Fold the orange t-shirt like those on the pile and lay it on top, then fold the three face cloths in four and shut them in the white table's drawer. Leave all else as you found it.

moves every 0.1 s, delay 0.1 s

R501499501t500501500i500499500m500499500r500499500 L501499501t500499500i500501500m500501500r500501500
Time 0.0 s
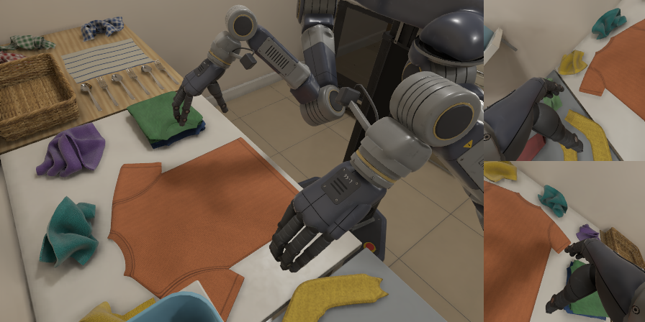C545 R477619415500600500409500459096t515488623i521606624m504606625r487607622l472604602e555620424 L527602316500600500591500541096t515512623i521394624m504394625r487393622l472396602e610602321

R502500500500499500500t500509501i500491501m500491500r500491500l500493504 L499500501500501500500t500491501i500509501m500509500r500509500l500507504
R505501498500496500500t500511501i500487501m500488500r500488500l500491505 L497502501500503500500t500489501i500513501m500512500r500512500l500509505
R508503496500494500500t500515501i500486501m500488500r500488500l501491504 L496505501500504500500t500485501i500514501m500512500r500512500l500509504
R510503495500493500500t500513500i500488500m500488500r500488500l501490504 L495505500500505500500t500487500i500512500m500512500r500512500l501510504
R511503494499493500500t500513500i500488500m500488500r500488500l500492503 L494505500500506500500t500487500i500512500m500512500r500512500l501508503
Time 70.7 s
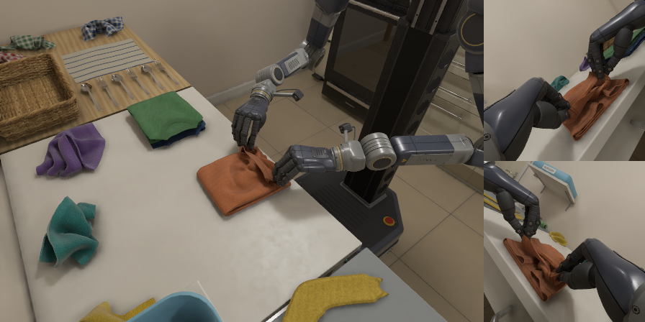C545 R507645414477577441472436428000t512542624i521549625m504554627r487547622l473549609e566636527 L525645387436577499577564501000t512456623i522450625m503447628r488453621l472451609e655629385

R505498503506500498500t503483500i500518501m500511498r500521500l500519500e502503494 L505498504500500494500t502518501i499483501m501489497r500483501l500481500
R506499503506500497500t504480501i499520501m500514499e504503492 L505498505500500494500t502523501i495482500m501487497r501488500
R506498504506500497500t503479501i500517499m500512500r501511499l501507500e506503490 L505498505500500493500t502524501i496481498m501488498r501491499l501492499
R506498504506500498500t501492500i500507499m500506500l501506500e507503489 L506499505500500493500t500509500i498492499m500493500r500493499l501494499
R507499504507500498500t500499500i500501500m500501500 L506499505500501493500t500501500i500497500
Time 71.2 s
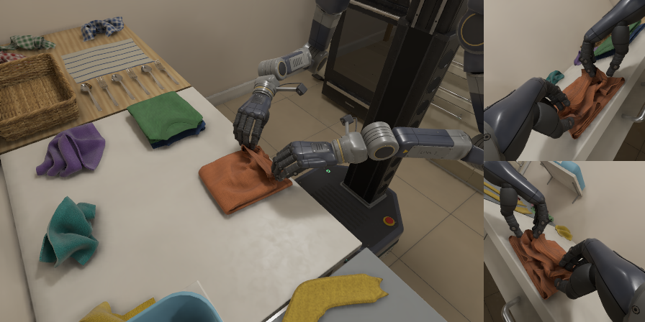C545 R509645415480584450469446422024t515528624i521567626m504567625r487567622l472568609e568637523 L528645389445584499584555501022t515472624i522435626m504435625r488436622l472432610e653631388

R507499505507500497500 L506499505500500493500i501502501
R508499505507500497500i500498500 L507499505500500493500m500501500
R508500505506500498500 L507500506500500493500
R509500506506500498500 L508500506500500493500
R509501506506500498500 L508500507500500494500
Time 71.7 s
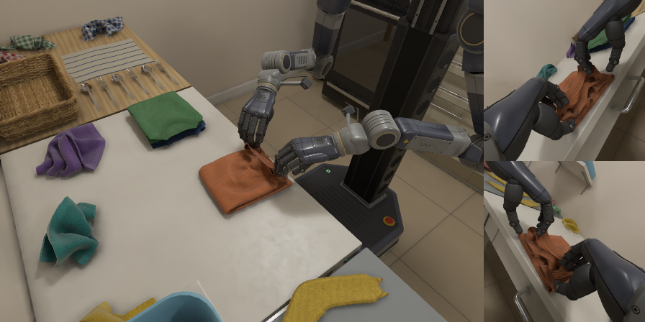C545 R513645418485591462467459415030t515524624i521569625m504570625r488570622l473572609e571639517 L532645391459591500591541501031t515476624i521431625m504431625r487430621l473428609e651632389

R509501506505500498500 L508500507500500494500
R509500506505500498500 L509500506500500495500
R508500506504500499500 L509500506500500496500
R509499506502500499500 L508500506
R508500507 L508500507500500499500
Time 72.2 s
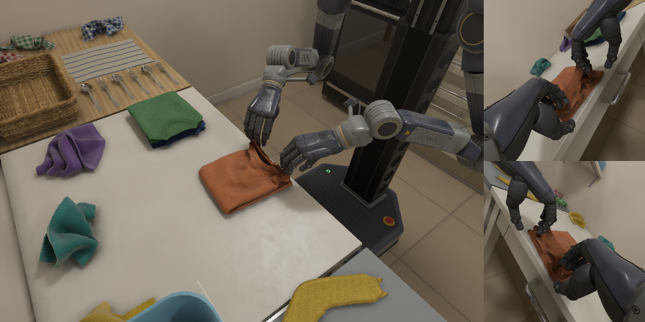C545 R518645421488595470465468412030t515524624i521569625m504570625r488570622l473572609e571639517 L536645394468595500595532501031t515476624i521431625m504431625r487430621l473428609e650632389

R508500506 L508499507
R508500505 L507499506
R508500505e490495516 L507500505
R507500505e489494515 L507500504
Re494496508
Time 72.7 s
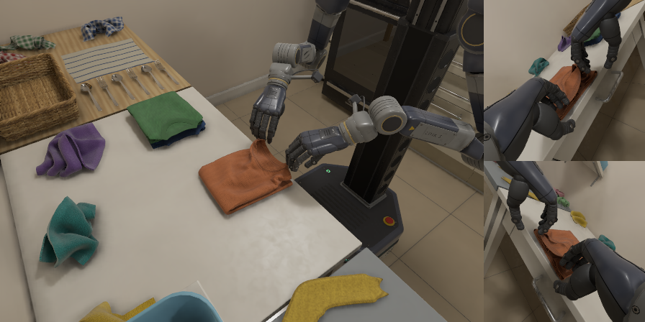C545 R522646424489595471465469412030t515524624i521569625m504570625r488570622l473572609e566636526 L540646398469595500595531501031t515476624i521431625m504431625r487430621l473428609e654631390

R502499501 L502499501
L501500501
hold
hold
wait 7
R501496500501502500500t500492500i500509500m500509500r500509500l500509500 L500495501500498499500t500509500i500491500m500490500r500491500l500492500
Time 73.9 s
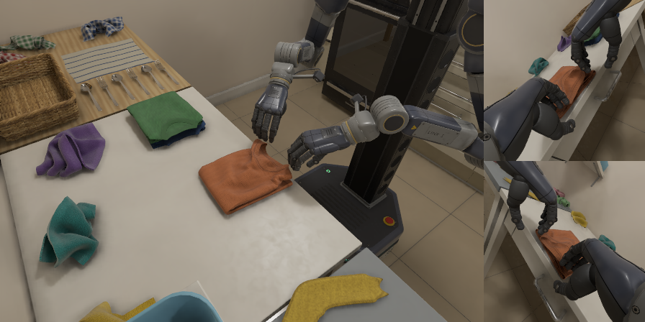C545 R523645425489595471465469412030t515524624i521569625m504570625r488570622l473572609e564635529 L541646398469595500595531501031t515476624i521431625m504431625r487430621l473428609e655631389

R501492499502504499500t500483500i500517500m500517500r500517500l500517500 L500492500500496498500t500517500i500482500m500482500r500482500l500483500
R501489498502505499500t500481500i500519500m500518500r500518500l500518499 L499490500500495498500t500518500i500481500m500481500r500482500l501485500
R501490498502506499500 L498490500500494498500
R500491498502507499500 L497490499500493497500
R500492499503507499500 L497492498500493497500l500499500
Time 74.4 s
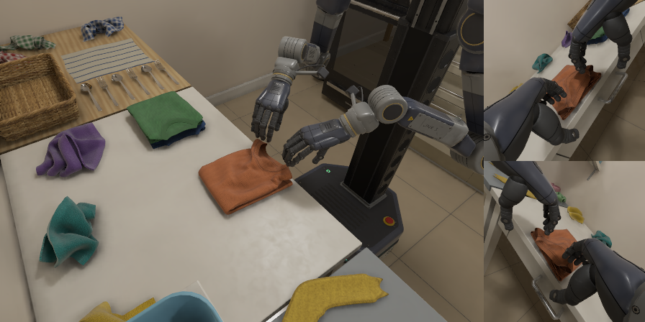C545 R523641424488596475457473414068t515505625i521589625m504588625r487589622l473591609e569638520 L540641398473596497596527510069t515494624i521411626m504411625r487411621l473411609e650634394

R498496499503505499500 L497496497500495497500l499498500
R496500498502503499500 L495500494500497497500e486503504
R491503496502501499500 L491502491l499498500e487500494
R487503495 L489504490500500499500
R488504494501500500500 L490504490500500499500
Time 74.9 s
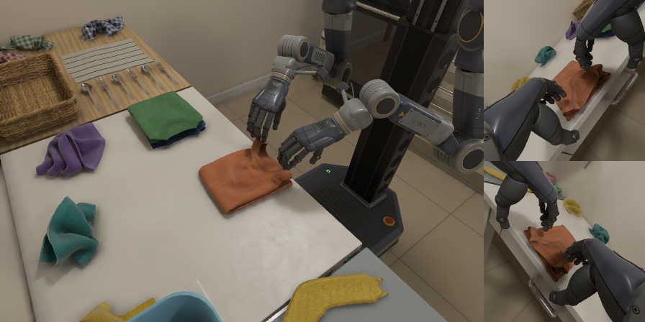C545 R520641422489597480451478416070t515504624i521589625m504589625r487589622l473591609e583639500 L537641394478597496596523516070t515496624i521411625m504410625r487411621l472409609e641637397

R491505496502500500500e509494475 L493504493500500499500
R496506499e508496485 L496506497500500499500
R499507501e505499498 L499507500
R500508501 L500508501
R500509501 L501509501
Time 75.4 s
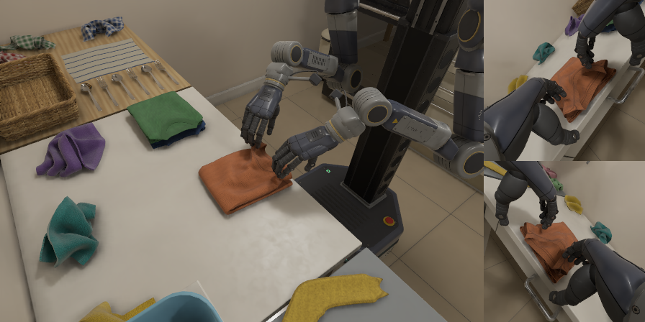C545 R516644421489598482451479415070t515504624i521589625m504589625r487589622l473591609e589637489 L534644391480598496597521516070t515496624i521411625m504410625r487411621l472408608e638635392

R501511500 L501511501
R500511501 L500511500
R501510501 L500510501
R501510501 L501510501
R501509500 L501509501
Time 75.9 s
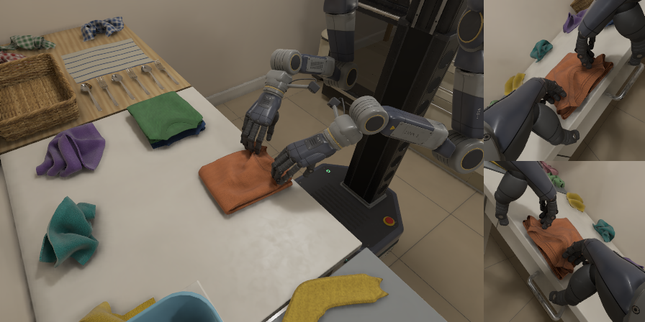C545 R516650421489598482451479415070t515504624i521589625m504589625r487589622l473591609e587638496 L534650391480598496596521516070t515496624i521411625m504410625r487411621l472408608e641637398

R500507501 L500507501
R500504501 L500504501
hold
hold
Rm501501500
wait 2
Li499500500m500501501
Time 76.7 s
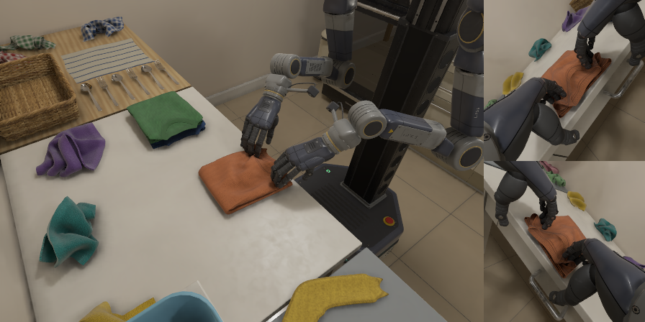C545 R516653420489598482451479415070t515504624i521590625m505590625r487589622l473591609e586639499 L534653391479598496596521516070t515496624i521411625m504410625r487410621l472408608e641638401

R501501500
hold
Rm499500500 Lm501500500
Ri500499501
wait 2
Li501500500
Lm500500499
Ri500500499
hold
Li500501500m499500500
hold
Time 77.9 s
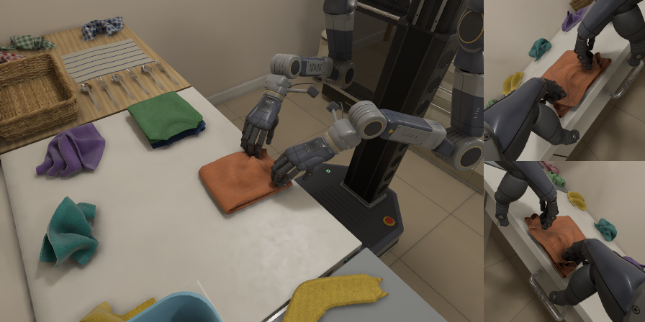C545 R516653420489598482451479415070t515504624i521589625m504590625r487590622l473591609e586639499 L534653391479598496596521516070t515496624i521411625m505410625r487410621l472408608e641638401

hold
Re507498493
Re518494480
Re524490471
Re524488467 Lm500501501
Rm501500500e523485467
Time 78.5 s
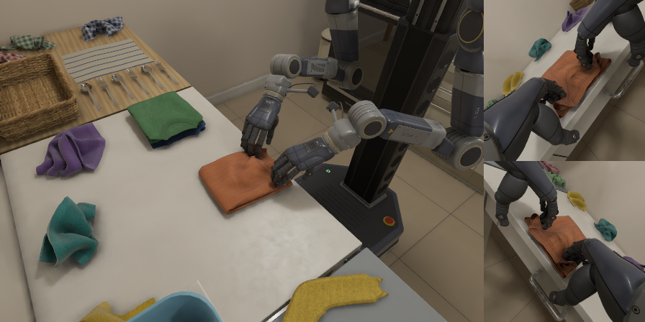C545 R516653420489598482451479415070t515504624i521589625m504590625r487590622l473591609e593637492 L534653391479598496596521516070t515496624i521411625m504410625r487410621l472408608e641638401

Re521483467
R500500501e518481467
Re516479466
Ri500500501e513476467 Li499500500
Rm499499501e511475468
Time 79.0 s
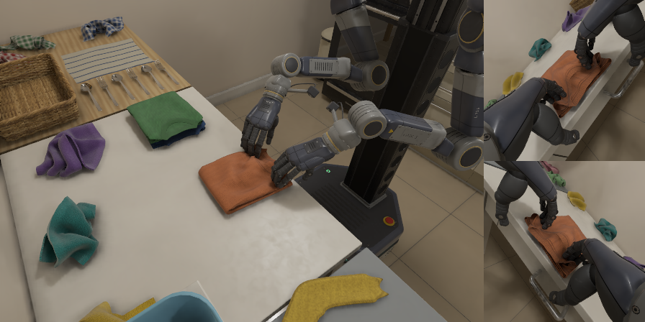C545 R516653420489598482451479415070t515504624i521589625m505590625r487590622l473591609e604627473 L534653391479598496596521516070t515496624i521411625m504411626r487410621l472408608e641638401

Re509473468
Re506477474 L502501501
R501501502499500500500 L503501501500500502500m501500499
R502502503497500501500 L503502502499500503500i501500500
R503503504497500502500i500500499m500500499 L503502503499500503500
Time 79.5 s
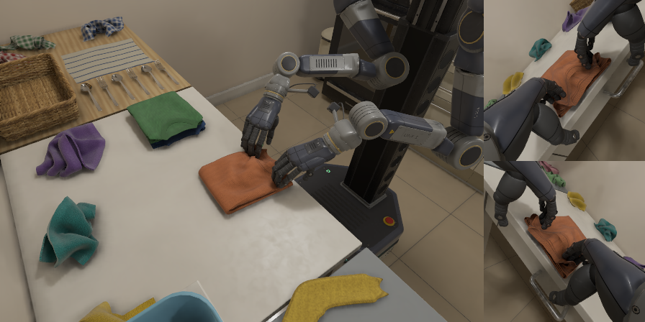C545 R517653420489598481451478416070t515504624i521589626m504589626r487590622l473591609e608616460 L534653391478598496596522516070t515496624i520410625m504410626r487410621l472408608e642638403

R504504503497500502500 L503501503499500504500e513498499
R504504503495500503500m500499499 L504501503499500506500e518495490
R504504503494500503500 L505503503499500507500i500501500
R505504504493500504500 L506504504499500508500
R505504504492500504500 L506504505498500509500m499501500e524488482
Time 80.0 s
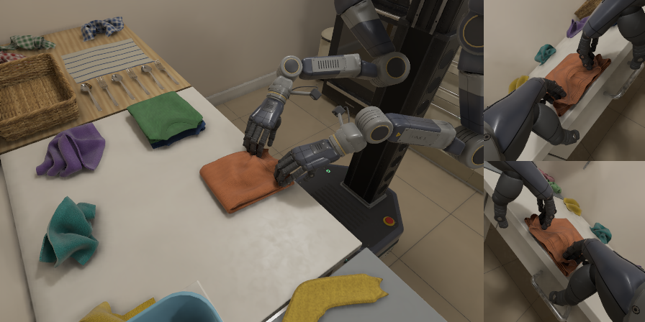C545 R518655421484595473452468418071t515504624i521590625m504590625r487590622l473591609e612618466 L536654392469595494593532516071t515496624i521410625m505410625r487410621l472408608e651636401

R505504504491500504500m500498500 L506504505498500509500e522487485
R504505504491500505500i500498500 L505505504499500510500e520489491
R504505504490500506500e508501513 L505505504498500511500e519492499
R504505503491500505500i500498501e507498506 L505505504498500511500i500502500m500501501e517495505
R503504503492500504500e505497501 L504504503499500509500e512495502
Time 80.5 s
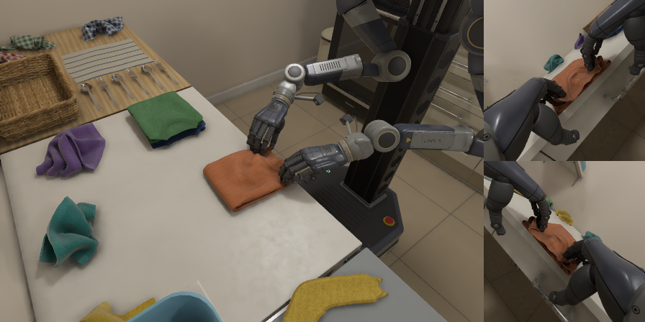C545 R520657422475587457456450425070t515504624i521590625m504590625r487590622l473591609e617619475 L538656394451587491586550515071t515496624i521410625m504411625r487410621l472408608e663630395

R503504502494500504500m501498501e503497498 L503504503499500506500e507494493
R503503502494500503500e502496497 L503503503498500506500e504491483
R503503502494500503500e501497495 L502502502499500507500e504493488
R502503501494500504500m500498500e500497495 L502502502499500508500e505498501
R502504501493500504500i501499500 L502503502499500508500e504500504
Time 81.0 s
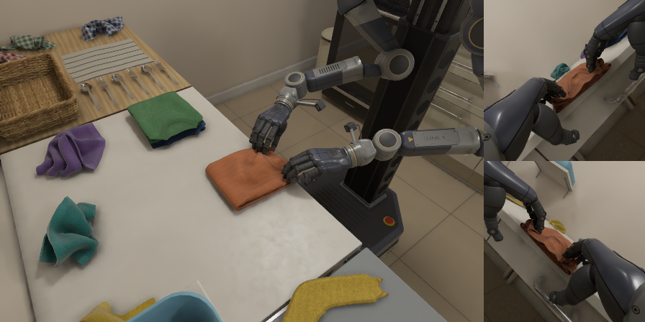C545 R521658423468579447460438432070t515504624i521589626m505590626r487590622l473591609e619617474 L539658395439579490577562513070t515496624i521411625m504410626r487410621l472408608e668627392

R503504502492500504500 L502504503498500508500e501495490
R503504502491499504500 L503505504498500509500e495490473
R503504501491499505500 L502503505498500511500i500502501e489488466
R502504501492500505500i500499499m500498499 L502503504498500511500m501502499e482488463
R502504501492500504500 L501503503499500509500e475487462
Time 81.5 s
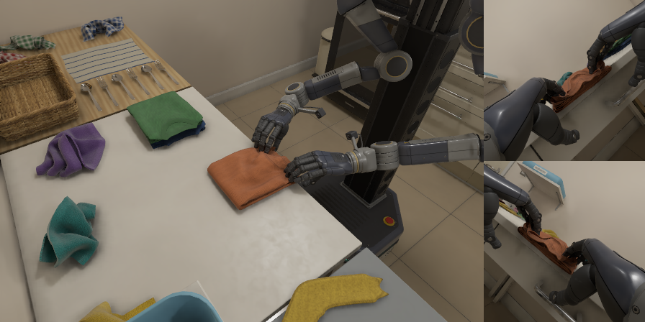C545 R522660423462566435467425443070t515504624i522589626m504589626r487590622l473591609e618618475 L540660397427567487566574511071t515496624i521410625m504410626r487410621l472408608e666623384

R502503501493500504500 L499502502499500508500e470487464
R501502501496500503500m499498500 L498500500499500505500m500502500e476491476
L499499500499500502500i500502500m500502500
hold
Ri499500501
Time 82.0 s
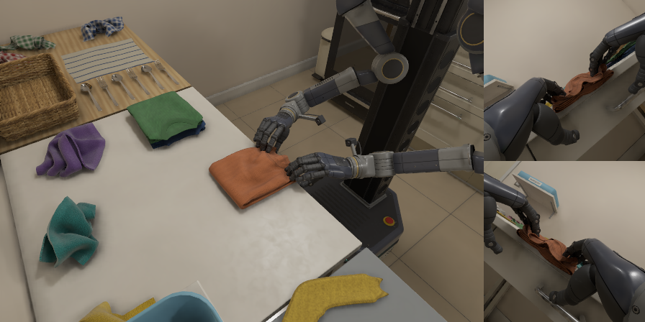C545 R522661423458557430471418450070t515504624i521589625m504589625r487590622l473591609e616620474 L540660397419558487557582509070t515496624i521411626m504411625r487410621l472408608e655618369

Rm500499500 Li500501499
hold
Li500500499
Ri500499500
Rt500503500i500497500m500496500r500497500l500497501 Lt500495500i500506500m499504500r500504500l500505501
R500499500t500505500i500496500m500495500r500495500l500495501 L500498501t500493500i500508500m500505500r500505500l500508501
R500497500i500496500r500495500l500495500 L500496501r500505500e503502504
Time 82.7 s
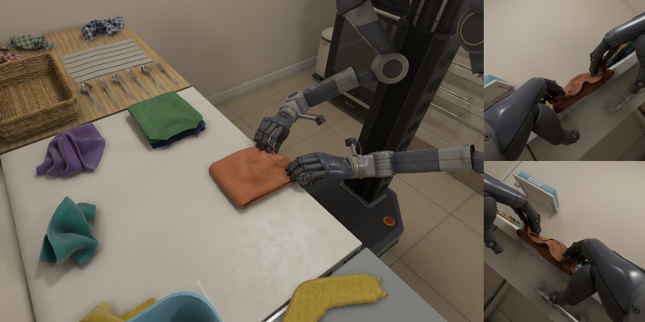C545 R523661423458558430471418450070t515504624i521589626m504589625r487590622l473591609e616620474 L540660397419557487557582509068t515495624i521412625m504412625r487411621l472409609e655618369

R499496500t500505500i500496500m500495500r500495500l500498500 L499496501t500494500i500506500m500505500r500505500l500505500
R499495499t500505500i500496500m500495500r500495500l499501499 L499496501t500495500i500506500m500505500r500505500l500505500
R499495499i500496500m500495500r500495500l499503498 L499496501t500495500m500505500r500505500l500505500
R500496499t500504500i500496500m500495500r500495500l499504498 L498496501i500505500m500505500r500505500l500505500
R500496499499500500500t500504500i500495500m500495500r500495500l499504498 L498495501t499496500i500504500m500505500r500505500l500505500
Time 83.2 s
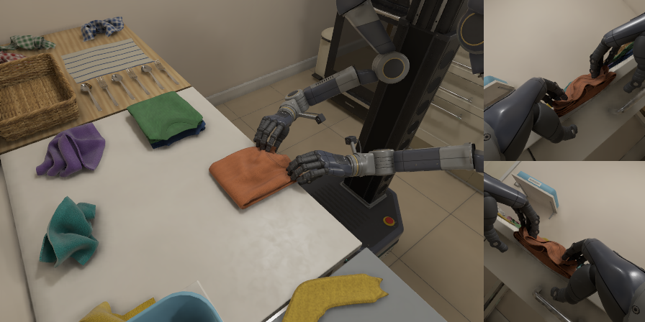C545 R522659422458558430471418450057t515511624i521584626m504584625r487583622l473582611e616619474 L539659397419558487557582509052t516486624i521421625m504418625r487419621l472419609e656618370

R499495499t500504500i500495500m500495500r500495500l499508498 L499495501i500504500m500505500r500505500l500505500
R499495499t499504500i500495500m500495500r500495500 L499496501t500496500i500504500m500505500r500505500l500505500
R499496499t499504500i500495500m500495500r500495500 L498496501t500496500i500504500m500505500r500505500l500505500
R500496499t500504500i500495500m500495500r500495500 L498495501t500496500i500504500m500505500r500505500l500505500
R500495500t500504500i500494500m500495500r500495500 L498495501t500496500i500504500m500505500r500505500l500505500
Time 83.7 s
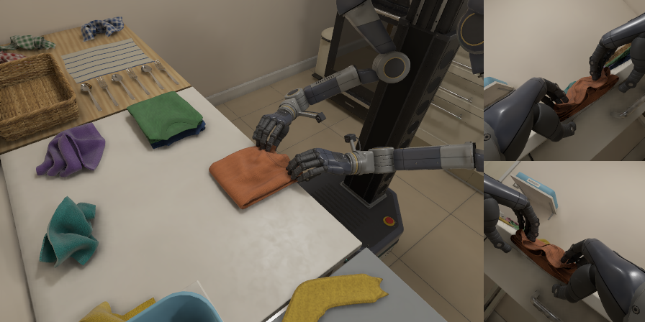C545 R522656421458557429471418451044t515517624i521576626m504576625r487575622l472589609e617619474 L538656397419558487557582509039t515481624i521427625m504426625r487427621l472428609e656618370

R500495499t500504500i501494500m500495500r500495500 L498496500t500496500i500503500m500505500r500505500l501505500
R499496499t500504500i501494500m500495500r500495500 L498496501t500496500i500503500m500505500r500505500l501506500
R499496499t500504500i500494500m500495500r500495500 L498495501t500496500i500503500m500505500r500505500l500505500
R499495500t500504500i500494500m500495500r500495500 L498495501t500496500i500503500m500505500r500505500l500505500
R499495500t500504500i500494500m500495500r500495500 L499496500t500496500i500503500m500505500r500505500l500505500
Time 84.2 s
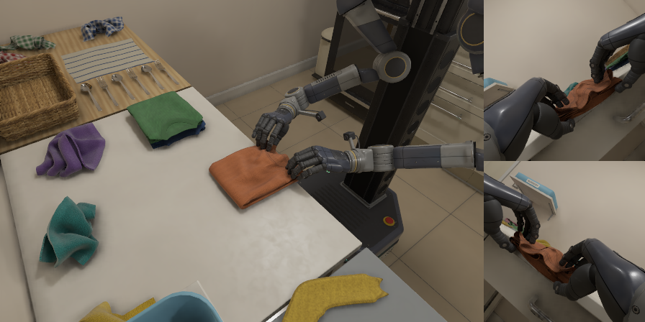C545 R521654420458557429471418451030t515523624i521567626m504568625r488567622l472590609e617619474 L537654397419558487557582509027t515475624i521432625m504434625r487434621l473436609e656618370

R500496499t500504500i500494500m500495500r500495500 L499496501t500496500i500503500m500505500r500505500l500505500
Rt500504500i500494500m500495500r500495500 L499497501t500496500i500503500m500505500r500505500l500505500
R500499501t500505500i500494500m500495500r500495500 Lt500496500i500503500m500505500r500505500l500505500
R500499501t500505500i500494500m500495500r500494500 Lt500496500i500503500m500505500r500505500l500505500
Rt500505500i500493500m500495500r500494500 Lt500495500i500504500m500505500r500505500l500506500
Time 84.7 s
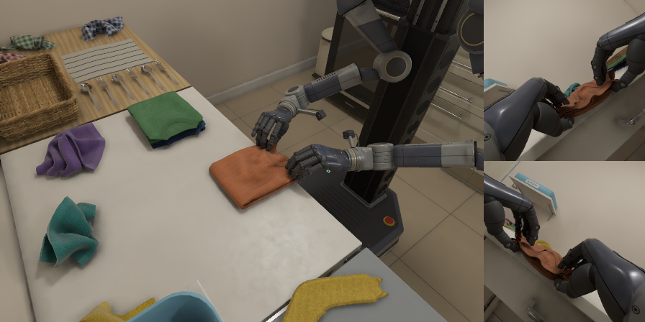C545 R521653419458557429471418451016t515528625i521558626m504561625r488560622l472590609e617618474 L536653397419558487557582509016t515470624i521437625m504441625r487442622l472443609e657618370

Rt500505500i500493500m500494500r500494500 Lt500495500m500505500r500505500l500506500
Rt500505500i500492499m500494500r500494500 Lt499495500i500504501m500506500r500505500
Rt500506500i500492498m500494500r500494499 Lt499494500i500504500m500507499r500505500
Rt500504499m500493499r500494499 Lt500493500i500505500m500508499r500505500
Rt500504499i499497499m500492499 Lt500493499i500507499m500508498
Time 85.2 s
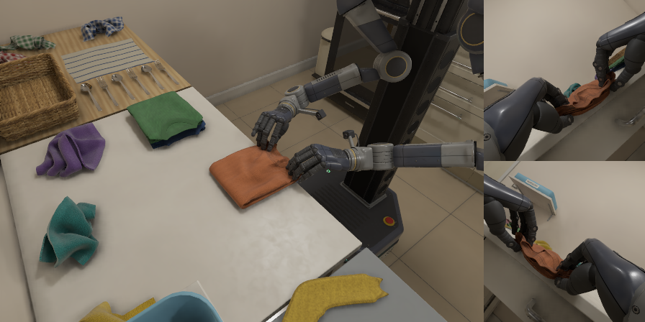C545 R521653419458557429471418451007t515530626i522552626m504554627r487551622l472590609e617618474 L536652397419557487557582509008t515467625i521441626m504446627r487449622l472451609e656618370

Rt501521493i498490496m501493496 Lt500496499m500503498
Rt504538484i497482492m501490494l500499500 Li500507499
Rt507551472i497474486m502486491l500498501 Li500507499
Li500507499
Rl501498501 Lt500492498
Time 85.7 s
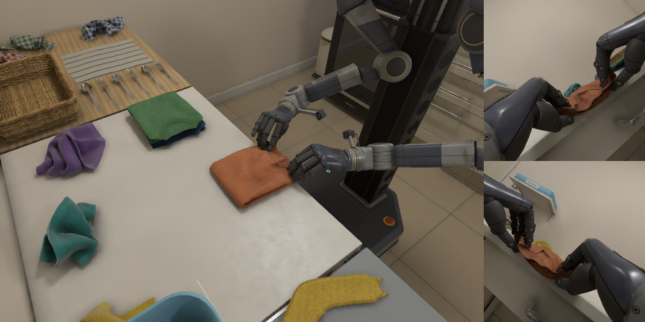C545 R521652419458557429471418451004t515532625i521550625m503552627r487548622l472589609e617618474 L536652397419557487557582509007t515468626i522446626m504447627r487452622l472451609e656618370

Lt502476493i498510496m501507497
Ri497472485l501500500 Lt504460482i497518491m501512494
Lt507449471i497526486m501516492
Lm501517491
hold
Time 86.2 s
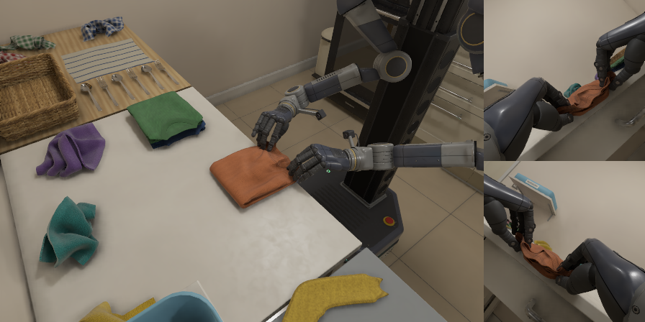C545 R521653419458557429471418451003t514533625i521551626m502553627r487548622l472588610e617619474 L536652397419557487557582509003t516464626i523447626m504446627r487452622l472451609e656618370

Lt506452471
Li497528485
hold
hold
Lm499518490
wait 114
R500495501501500499500 L500494500500499499500
R499489501502500499500 L499488500500500498500
R499484500502500499500 L499484501501500498500e508499503
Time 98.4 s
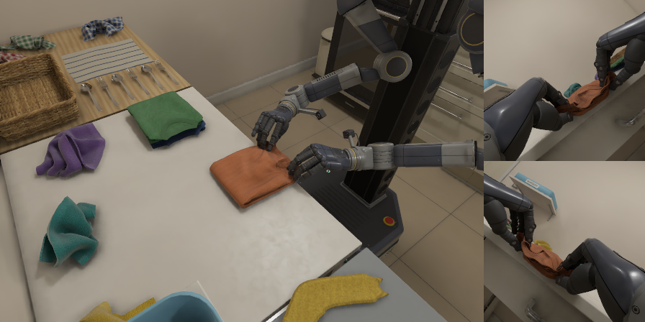C545 R521652419459558430471418450003t514534625i521551626m502553627r487548622l472588610e617618474 L536651396420558486557582510003t516463625i522446627m505446627r487452622l472451609e657618370

R499481499502500498500 L499482500501500497500e509500505
R499479499503500498500 L498480499500500497500
R497478499503500498500e502496497 L497478499500500496500
R496478498503500498500e500497495 L496477498501500496500
R495478497504500498500e499499495 L495477497501500495500
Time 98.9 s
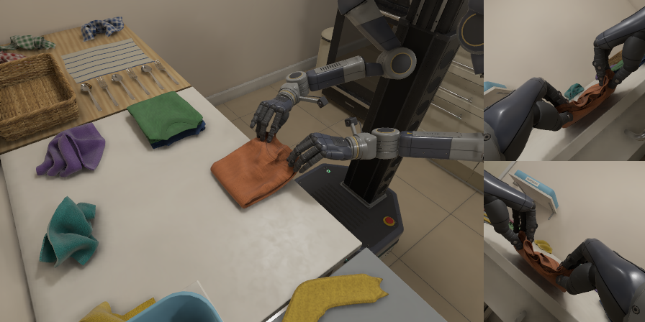C545 R520642419461563433468422446003t515534625i521551626m502553627r487548622l472588610e619616474 L535642396423563487562578510002t516463625i522446627m505446627r487452622l472451609e660618372

R494477496505500498500e496500494 L493478497501500495500
R492478495505500497500 L492478497501500495500
R491479494505500497500 L491479495500500494500
R490481494504500497500 L490481494500500494500
R490483494504500498500 L490483494501499495500
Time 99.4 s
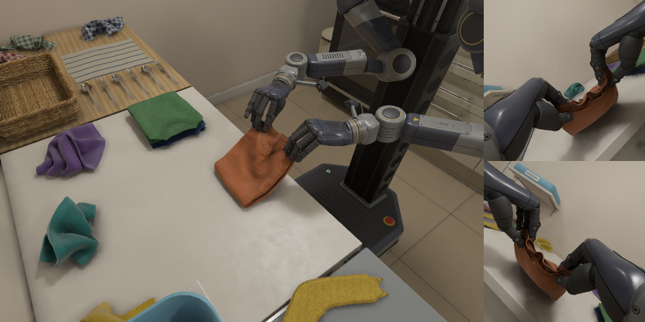C545 R516630416464571439464429439002t515534625i521551626m502553627r487548622l472588610e616616470 L531630393430570488570571511002t516463625i522446627m505446627r487452622l472451609e654612363

R490484494504500498500e487497483 L490485494501499496500
R492487495503500498500e488496483 L491487495501500496500
R493490496502500499500 L493489496501500497500
R496494499 L496493499
R499497501500500500500
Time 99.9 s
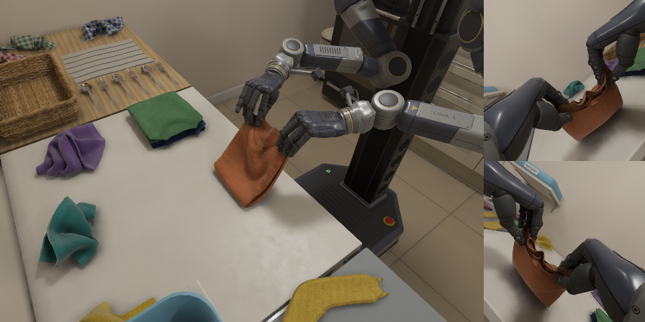C545 R511623412467576444462435434002t515534625i521551626m502553627r487548622l472588610e610616462 L526623390436576490575565513002t516463625i522446626m505446627r487452622l472451609e643601353

hold
hold
hold
hold
R500497501e499496499 L500497501e499495499
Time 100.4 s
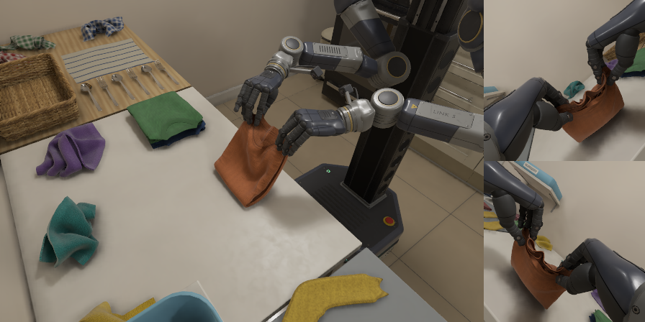C545 R510623412467576444461436434002t515534625i521551626m502553627r487548621l472588610e609615461 L526622390436576489575565513002t516463625i522446626m505446627r487452622l472451609e643601353

R500491501e499491499 L500490501e499489499
R500484501e499484500 L500484501e499484500
R501478502e499480500 L501478501e499479499
R501474502e499479498 L501474501e498476498
R500476501e498480498 L500476501e498478498
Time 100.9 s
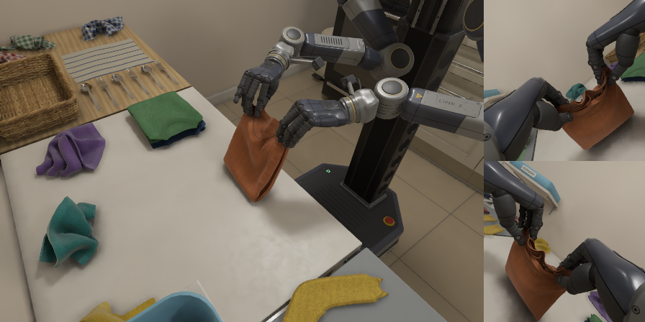C545 R511615412467576445462436434002t515534625i521551626m502553627r487547621l472588610e609609461 L526614389436576489575565513002t516463625i522446626m505446627r487452622l472451609e643594352

R500479501e498480499 L500479502e499480500
R500480502e499480500 L500480502e499480500
R500480502e499480500 L500480502e500480500
R500478502e499480500 L501478501e500479500
R500479501e499480500 L501479501e500479500
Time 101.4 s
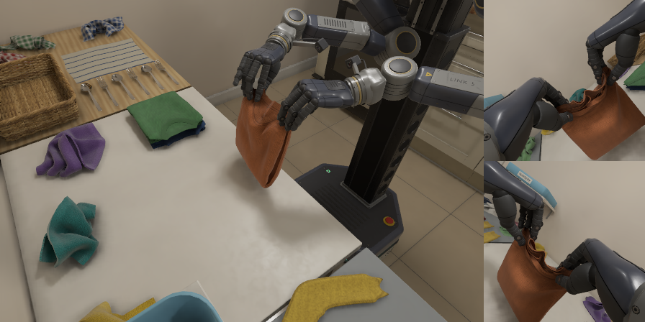C545 R510604412467576444462436434002t515534625i521551626m502553627r487547621l472588610e609598460 L526604390436576489575565513002t516463625i522446626m505446627r487452622l472451609e642582352

R501479501e499480499 L500479501e499480500
R501481502e500481500 L500481501e499482500
R500481502e499481500 L500481502e499481500
R500480502e499480500 L501480502e500480500
R500482501e499480501 L501482502e501482501
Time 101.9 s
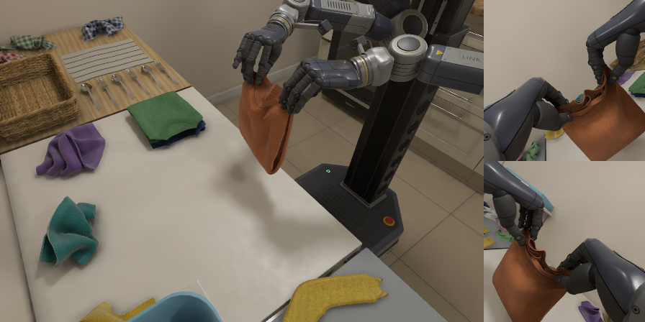C545 R510592412467576444462436434002t515534625i521551626m502553627r487547621l472588610e609587460 L526592390436576489575565513002t516463625i522446626m505446627r487452622l472451609e642571352

R501488501e500483502 L500488501e501487503
Re500492501 L500495501e500494502
Le500498500
hold
hold
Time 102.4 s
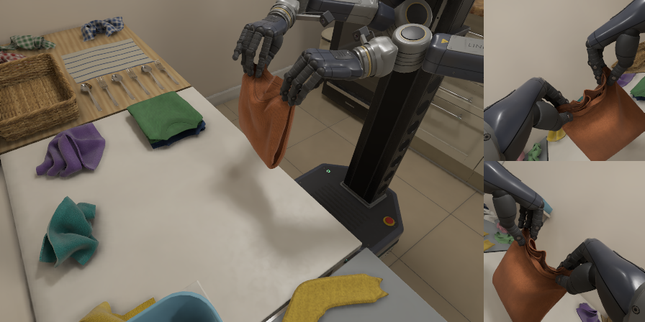C545 R511588412467576444461435434002t515534625i521551626m502553627r487547621l472588610e609580461 L526588390436576489575565513002t516463625i522446626m505446627r487452622l472451609e643566353

R500499502
hold
hold
hold
hold
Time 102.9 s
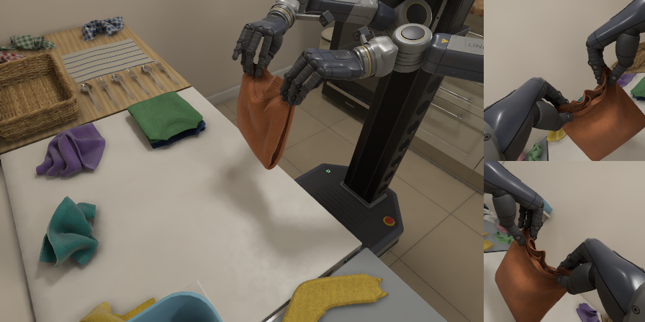C545 R510588412467576444462435434002t515534625i521551626m502553627r487547621l472588610e609580461 L526588390436576489575565513002t516463625i522446626m505446627r487452622l472451609e643566353

hold
hold
hold
hold
hold
